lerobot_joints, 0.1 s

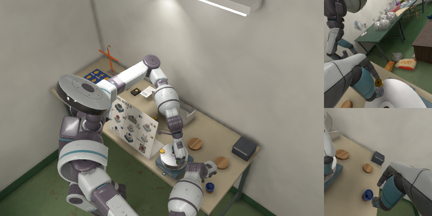R joints 93 55 -89 119 55 -53 38, 638 -116 983, 0 0 -100, 82 57 0, 22, tips 21 29 153, 22 88 155, 9 54 93. L joints 99 51 -104 127 70 -40 6, 496 32 941, 0 0 -100, -26 96 1, 13, tips 22 -35 153, 23 -82 155, 9 -56 84. Torso joints 518. Base. Camera 388 -939 2440, 2 69 -72, 100 -7 -4
{"right_j1.pos": 93.5, "right_j2.pos": 54.9, "right_j3.pos": -89.5, "right_j4.pos": 119.4, "right_j5.pos": 55.4, "right_j6.pos": -53.4, "right_j7.pos": 38.4, "right_grip.pos": 19, "right_thumb_x.pos": 21.0, "right_thumb_y.pos": 28.5, "right_thumb_z.pos": 153.0, "right_index_x.pos": 22.1, "right_index_y.pos": 88.1, "right_index_z.pos": 154.8, "right_middle_x.pos": 8.7, "right_middle_y.pos": 54.2, "right_middle_z.pos": 92.9, "left_j1.pos": 99.3, "left_j2.pos": 50.9, "left_j3.pos": -104.0, "left_j4.pos": 126.8, "left_j5.pos": 69.8, "left_j6.pos": -40.4, "left_j7.pos": 5.7, "left_grip.pos": 11, "left_thumb_x.pos": 22.2, "left_thumb_y.pos": -34.8, "left_thumb_z.pos": 152.5, "left_index_x.pos": 23.1, "left_index_y.pos": -81.8, "left_index_z.pos": 154.7, "left_middle_x.pos": 9.0, "left_middle_y.pos": -55.6, "left_middle_z.pos": 84.3, "t1.pos": 517.7, "forward.pos": 0.0, "left.pos": 0.0, "turn_left.pos": 0.0}

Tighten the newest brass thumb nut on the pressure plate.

{"right_j1.pos": 93.5, "right_j2.pos": 54.9, "right_j3.pos": -89.5, "right_j4.pos": 119.4, "right_j5.pos": 55.4, "right_j6.pos": -53.4, "right_j7.pos": 38.4, "right_grip.pos": 19, "right_thumb_x.pos": 21.2, "right_thumb_y.pos": 28.4, "right_thumb_z.pos": 153.0, "right_index_x.pos": 22.1, "right_index_y.pos": 87.4, "right_index_z.pos": 154.8, "right_middle_x.pos": 8.6, "right_middle_y.pos": 54.1, "right_middle_z.pos": 92.9, "left_j1.pos": 99.3, "left_j2.pos": 50.8, "left_j3.pos": -104.0, "left_j4.pos": 126.8, "left_j5.pos": 69.8, "left_j6.pos": -40.4, "left_j7.pos": 5.7, "left_grip.pos": 0, "left_thumb_x.pos": 21.7, "left_thumb_y.pos": -48.6, "left_thumb_z.pos": 150.6, "left_index_x.pos": 25.1, "left_index_y.pos": -68.0, "left_index_z.pos": 152.8, "left_middle_x.pos": 9.0, "left_middle_y.pos": -55.6, "left_middle_z.pos": 84.4, "t1.pos": 517.7, "forward.pos": 0.0, "left.pos": 0.0, "turn_left.pos": 0.0}
